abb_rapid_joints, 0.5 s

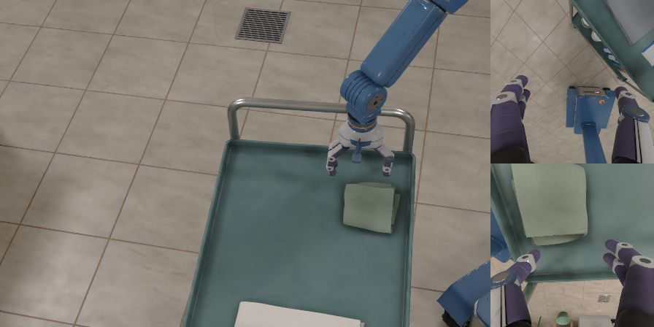R joints 145 19 96 -21 -49 44, 550 -331 865, 0 0 -100, 75 -67 0, 98, tips 0 -58 146, 12 57 147, -12 57 147. L joints 124 0 66 0 -57 90, 658 225 826, 0 0 -100, 0 -100 0, 126, tips 0 75 145, 12 -74 147, -12 -74 147. Torso joints 599. Camera 1274 558 2261, -29 -57 -77, -85 52 -7
T_ROB_R: MoveAbsJ [145.3,19.5,95.9,-20.8,-48.6,44.2], vmax, fine, tool0;
T_ROB_R: g_MoveTo 98.3;
T_ROB_R: Set_thumb [0.0,-58.4,145.6];
T_ROB_R: Set_index [11.5,57.3,146.8];
T_ROB_R: Set_middle [-11.5,56.6,146.8];
T_ROB_L: MoveAbsJ [124.0,0.0,66.2,0.0,-57.0,90.0], vmax, fine, tool0;
T_ROB_L: g_MoveTo 126.1;
T_ROB_L: Set_thumb [0.0,75.2,145.4];
T_ROB_L: Set_index [11.5,-74.1,146.5];
T_ROB_L: Set_middle [-11.5,-74.1,146.5];
Set_torso [598.7];

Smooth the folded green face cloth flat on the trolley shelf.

T_ROB_R: MoveAbsJ [145.2,20.4,98.7,-23.6,-45.5,60.2], vmax, fine, tool0;
T_ROB_R: g_MoveTo 99.6;
T_ROB_R: Set_thumb [0.0,-59.3,145.5];
T_ROB_R: Set_index [11.5,58.5,146.7];
T_ROB_R: Set_middle [-11.5,57.6,146.7];
T_ROB_L: MoveAbsJ [123.9,0.0,66.0,0.0,-57.0,90.0], vmax, fine, tool0;
